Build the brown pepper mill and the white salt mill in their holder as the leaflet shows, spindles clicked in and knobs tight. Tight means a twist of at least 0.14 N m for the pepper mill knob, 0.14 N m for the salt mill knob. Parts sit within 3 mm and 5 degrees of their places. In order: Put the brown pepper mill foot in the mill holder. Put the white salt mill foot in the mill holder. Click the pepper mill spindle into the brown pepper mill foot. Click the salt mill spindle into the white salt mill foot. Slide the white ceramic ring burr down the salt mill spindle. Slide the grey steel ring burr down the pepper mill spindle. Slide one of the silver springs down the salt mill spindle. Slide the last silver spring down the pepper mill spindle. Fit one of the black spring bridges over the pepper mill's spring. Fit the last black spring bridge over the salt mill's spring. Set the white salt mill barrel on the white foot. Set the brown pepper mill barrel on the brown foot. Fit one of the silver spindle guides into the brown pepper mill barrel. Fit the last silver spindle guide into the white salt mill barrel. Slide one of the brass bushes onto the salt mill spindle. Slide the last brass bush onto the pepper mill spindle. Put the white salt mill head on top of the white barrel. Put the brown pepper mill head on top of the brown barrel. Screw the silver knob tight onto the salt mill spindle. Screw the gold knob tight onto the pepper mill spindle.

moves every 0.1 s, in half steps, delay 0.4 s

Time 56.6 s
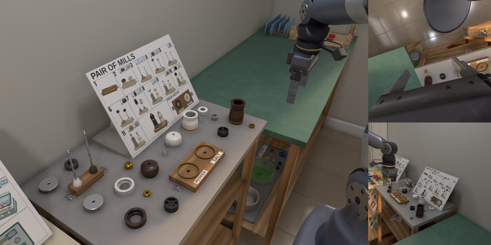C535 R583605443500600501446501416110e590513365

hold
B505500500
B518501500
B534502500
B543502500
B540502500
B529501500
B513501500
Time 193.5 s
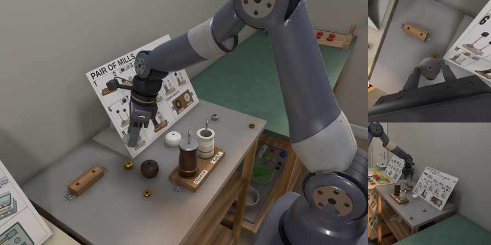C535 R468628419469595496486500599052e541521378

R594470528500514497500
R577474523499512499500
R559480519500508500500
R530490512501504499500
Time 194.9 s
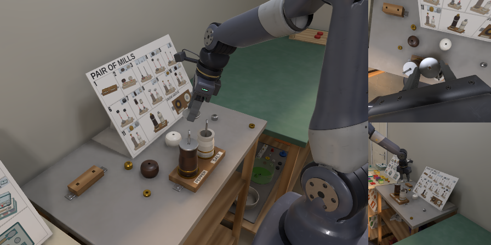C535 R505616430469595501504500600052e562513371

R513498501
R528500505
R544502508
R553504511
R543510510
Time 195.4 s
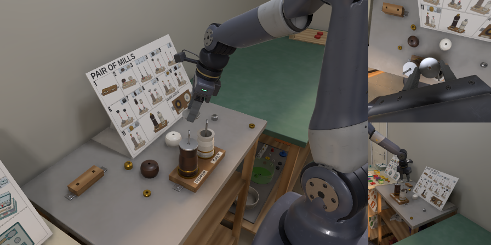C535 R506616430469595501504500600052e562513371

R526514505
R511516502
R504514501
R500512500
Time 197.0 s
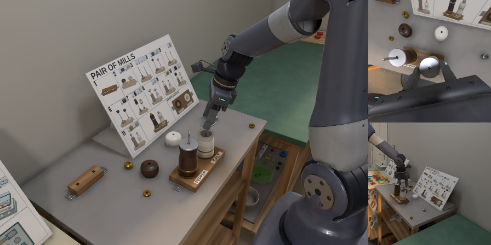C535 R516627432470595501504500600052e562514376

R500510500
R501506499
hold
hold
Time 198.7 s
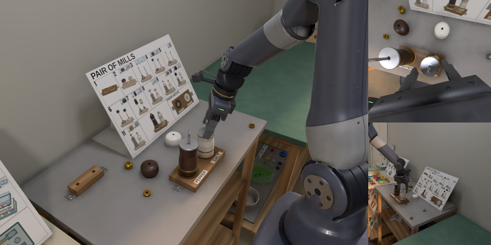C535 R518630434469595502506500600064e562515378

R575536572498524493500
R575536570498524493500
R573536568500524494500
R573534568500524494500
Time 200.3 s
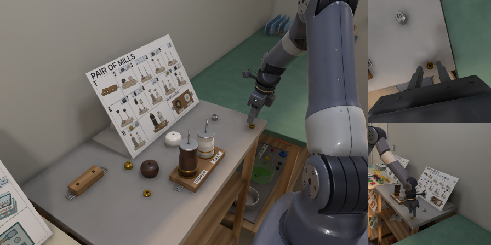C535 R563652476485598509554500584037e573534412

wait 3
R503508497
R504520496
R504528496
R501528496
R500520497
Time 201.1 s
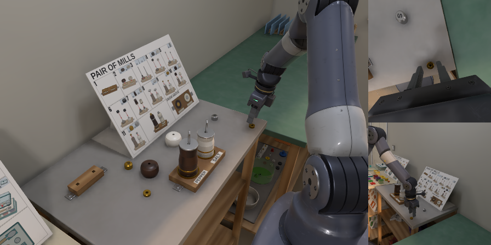C535 R563653476485598509554500584037e573534412

R499512499
R500506497
hold
hold
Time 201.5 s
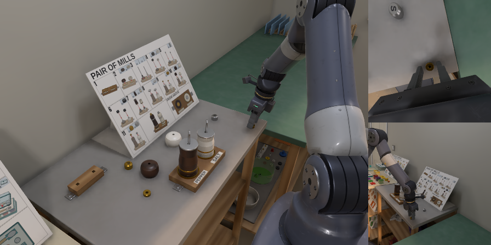C535 R563658476485598509554500584037e573536415

R500498500500500500463
hold
hold
hold
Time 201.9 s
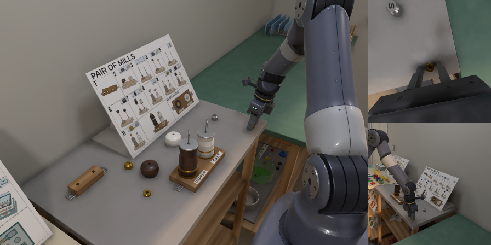C535 R563659475485598509554500584037e573537416

hold
hold
R498480496501498501500
R494458492
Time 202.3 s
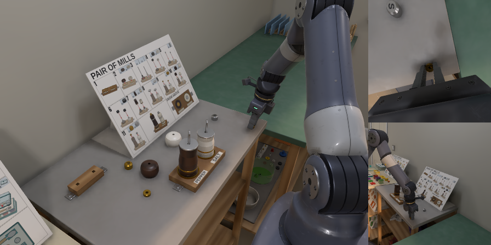C535 R563659476485599509554500584020e573537416

R478442477500492500500
R461436463499486499500
R447436448500482500500
R441444443500480500500
R437448438500478500500
R437450438500478500500
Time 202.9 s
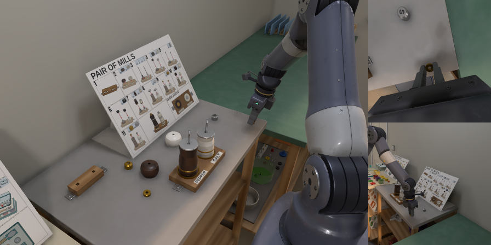C535 R560650472485598509550500587020e571530407

R438452437499478501500
R437450438499476501500
R437452438499476501500
R437452438500478500500
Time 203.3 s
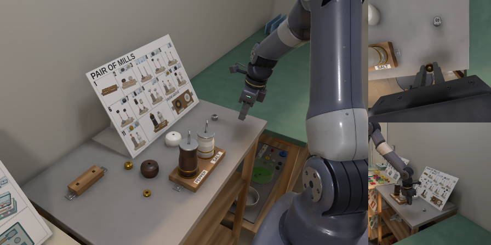C535 R547638460484598507537499593020e566521394

R438452437500478500500
R443454444499480501500
R453462453499484501500
R466474469499488501500
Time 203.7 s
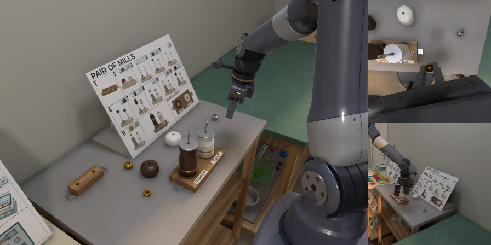C535 R533628446483598504520500598020e564516381

R482486484
R496496496500498500500
hold
hold
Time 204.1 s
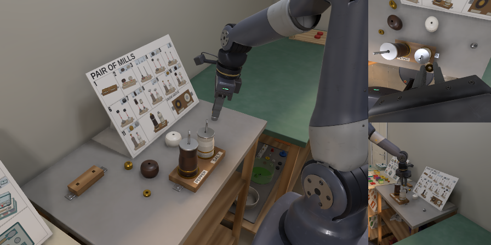C535 R522619435483598502506499600020e564513372

hold
hold
hold
R501500501
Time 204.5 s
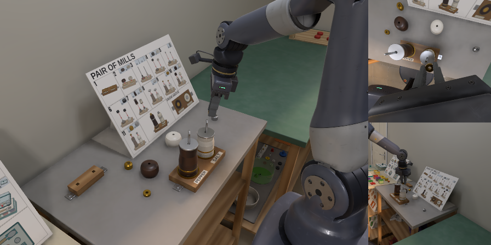C535 R520618434482598501505500600020e564513372

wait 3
R491500495
R483504489
R483510489
R488514492
R496516496
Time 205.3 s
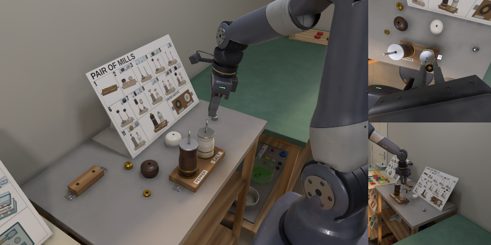C535 R520618434482598501505499600020e563513372

R499516499
R500512500
R500506500
R503502500
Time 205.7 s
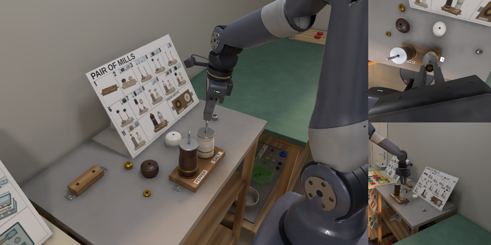C535 R517621432483598501504499600020e562513373

hold
hold
R500500500
R500502500
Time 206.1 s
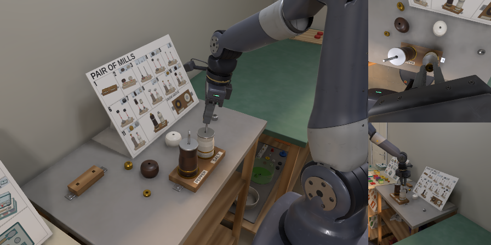C535 R517623432483598501505500600020e561514374

R500516500
R501532499
R501540499
R500538500
R500528500
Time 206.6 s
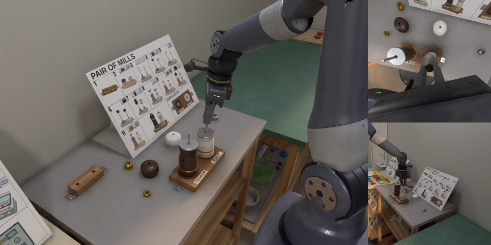C535 R517623432482598501505499600020e561514375

R501516499
R501508499
hold
hold
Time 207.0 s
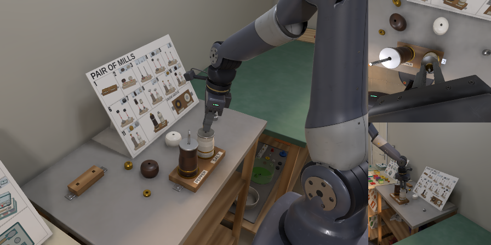C535 R517632432483598501505500600020e558516379

R501500501500500500514
hold
hold
R501498499
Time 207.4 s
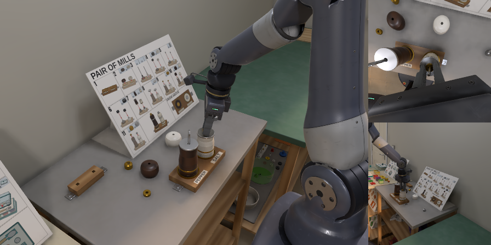C535 R517633432482598501505500600020e558516380

R501496499
R501488499
R496478499500498500500
R473466494500494500500
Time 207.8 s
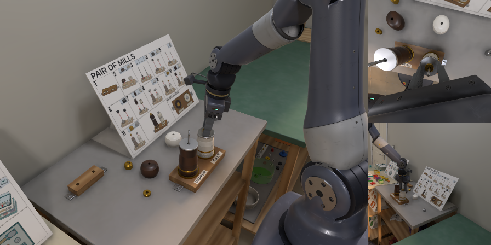C535 R517633432483598501505500600034e558516380

R446464491500488500503
R419484484500482500500
R403510478499478501500
R398526468499474501500
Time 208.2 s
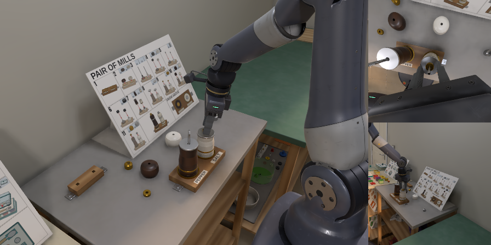C535 R516630432483598501503500600034e558515377

R405532455500472500500
R419534438500474500500
R432532423499474501500
R450532410499474501500
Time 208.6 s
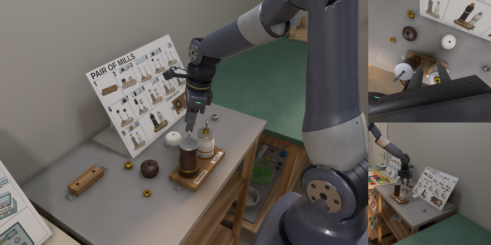C535 R498628428483598498489500599037e549518379

R464534404499476501500
R473544406499478501500
R480556419499480501500
R488560445500488500500
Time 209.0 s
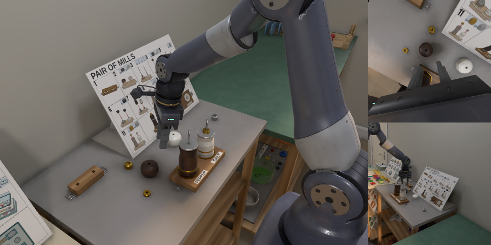C535 R481636414484599495469500595037e539522377

R493550475499494501500
R500530492499498501500
R501510499
hold
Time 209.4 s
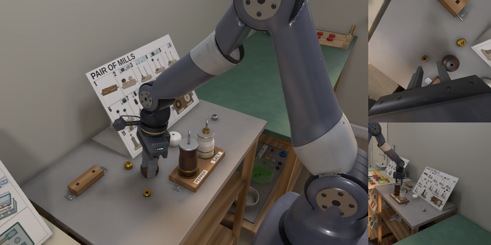C535 R475646395485599492455500589037e531525374

hold
R503510500
R503522500
R501528499
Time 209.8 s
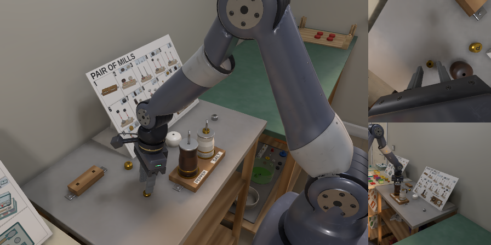C535 R474652393485598491454501589037e528527375

R500528500501500501500
R500522500
R503514500
hold
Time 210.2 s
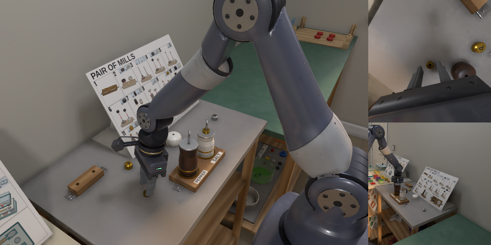C535 R474656393485598491454501589037e526529376

hold
hold
R501500501500500500463
hold
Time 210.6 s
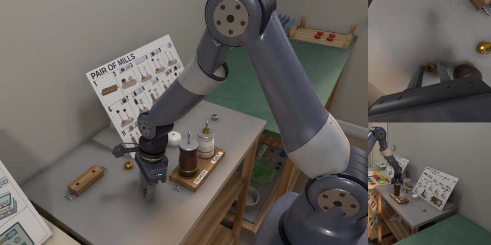C535 R474659393484598492454500589037e524530377

hold
R501498499
hold
hold
hold
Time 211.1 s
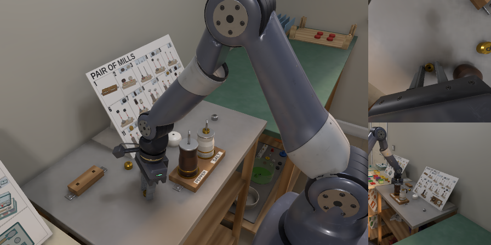C535 R474660393484598492454500589024e523530377

hold
R504476501
R511450500500504500500
R530426500500508500500
R547412500500514500500
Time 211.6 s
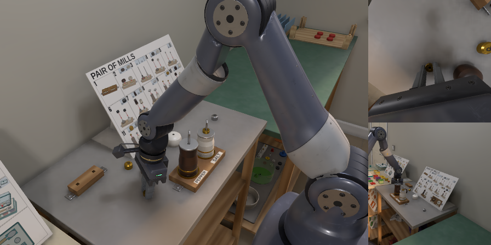C535 R474660393484598492454500589020e523530377

R559410501500518500500
R567414502500520500500
R570416508499520499500
R570414516499522499500
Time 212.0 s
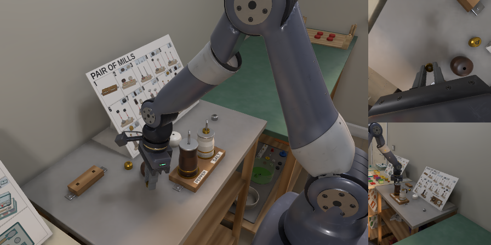C535 R480645393484598493459500591020e536521372

R562418530499522499500
R552422541500520497500
R538438544501516499500
R524456539501512499500
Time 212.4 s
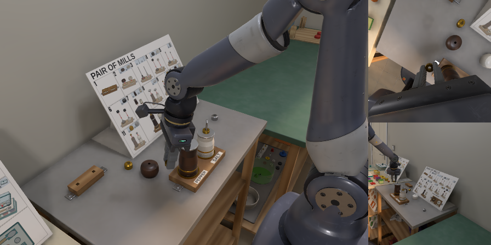C535 R494627395482598495474500597020e557512363

R512476525
R503494508500502500500
hold
hold
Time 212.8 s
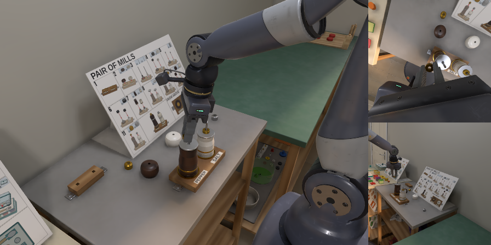C535 R503613403482598498486500599020e567510358

R500500514
R501502528
R501510534
R501516528
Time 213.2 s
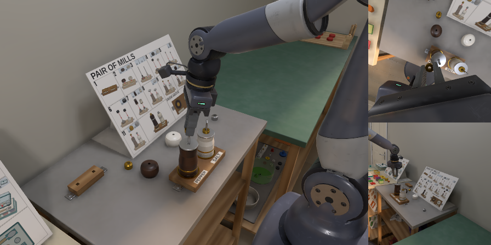C535 R503612404483598498487500599020e567510358

R501518517
R500514506
R501512501
R501510499
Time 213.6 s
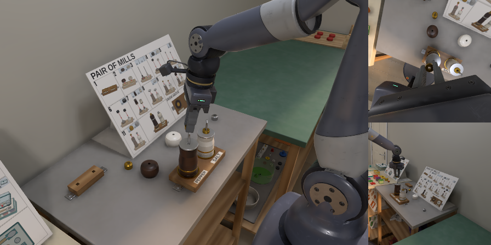C535 R503614410482598498487500599020e565511360

hold
hold
R501498501
hold
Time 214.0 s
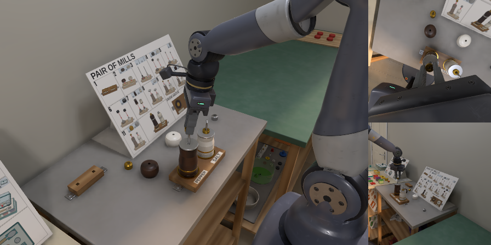C535 R503617411483598498487500599020e563512363

R500502500
R500516500
R501532499
R501540499
R500538500
R500528500
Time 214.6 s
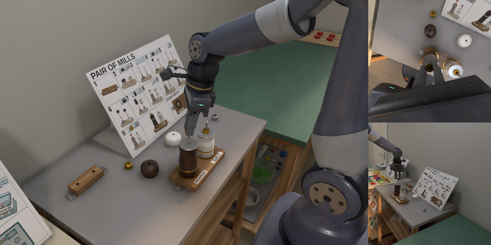C535 R503618411482598498487500599020e562512363

R500518500
R501508499
hold
hold
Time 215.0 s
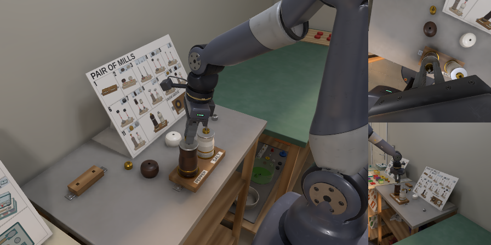C535 R503625411483598498487500599020e559513367

R500500500500500500514
hold
hold
hold
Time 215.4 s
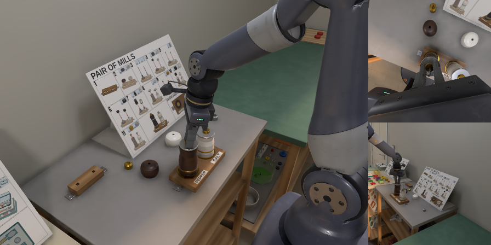C535 R503628411482598498487500599020e558513368

R501494501
R501484501
R489468503
R469454507500502500500
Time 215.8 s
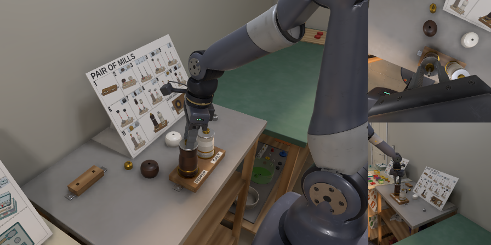C535 R503628411483598498487500599033e558513368

R444468519500504500537
R423502532500506500500
R430530555499508499500
R456544576500510500500
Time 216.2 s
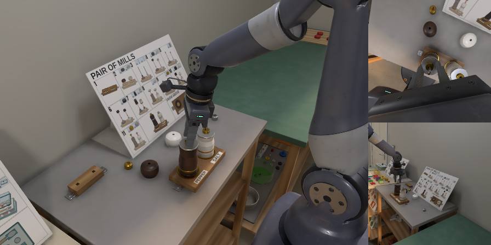C535 R501623412482598498487500599034e559513366

R488550592500512503500
R510548597500512503500
R519548597500510500500
R522552594500510500500
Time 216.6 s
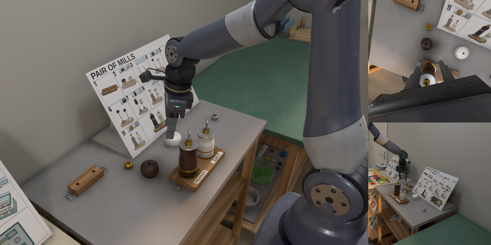C535 R487624421483599498492500600057e546518377

R518554577501508501500
R513550550503506500500
R508536524
R503516508
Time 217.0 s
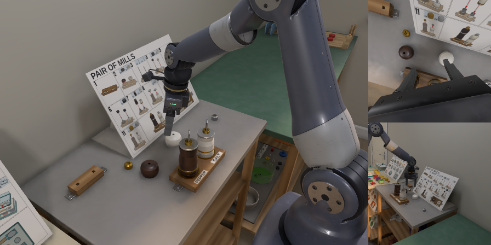C535 R489635441483599499500501600071e541527392

hold
hold
hold
hold
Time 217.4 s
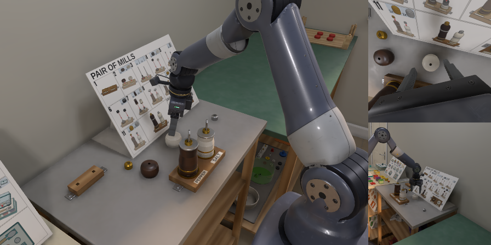C535 R491645451483599500504500600071e539532399

hold
R503498497
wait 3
R501510499
R503522497
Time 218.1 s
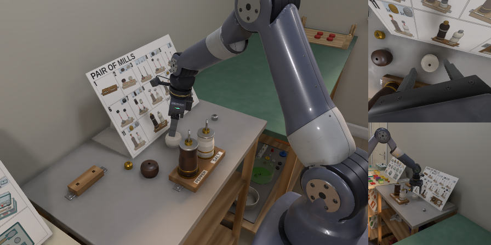C535 R491645451483599501504500600071e539532398

R503538497
R501546499
R501544499
R501534499
R501522499499502501500
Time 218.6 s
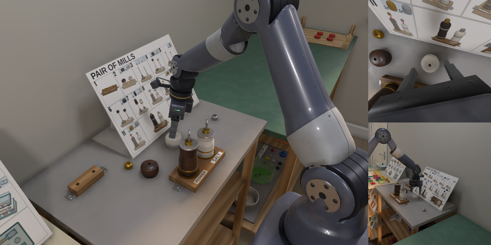C535 R491648451483599501504500600071e538534400

R500512500
R503506500
hold
R501498499
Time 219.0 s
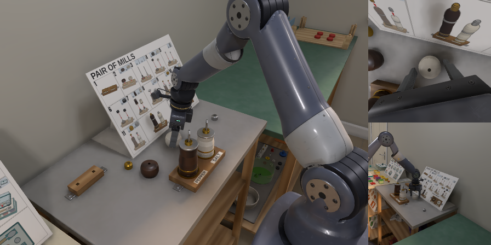C535 R491656451483599501504500600071e535538403

R501498499500500500460
R501498499500500500460
R501498499500500500460
R500498500501500501460
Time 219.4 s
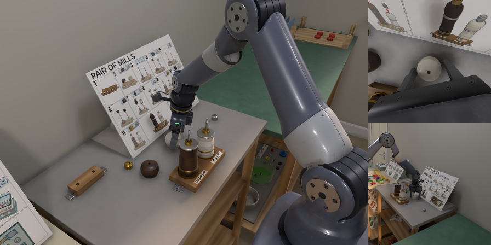C535 R491658451482598500505501600071e535539404

R500498500501500501490
R501498499500500500490
R501498499500500500490
hold
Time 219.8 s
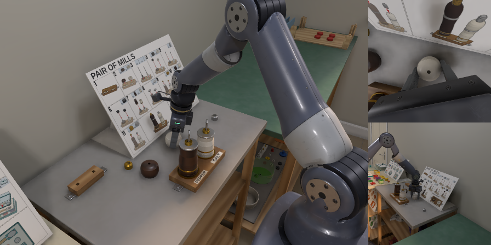C535 R491658451482598500505500600054e535538404

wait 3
R506476500
R513450498
R531424496
R549412494
R563408494
R570414492
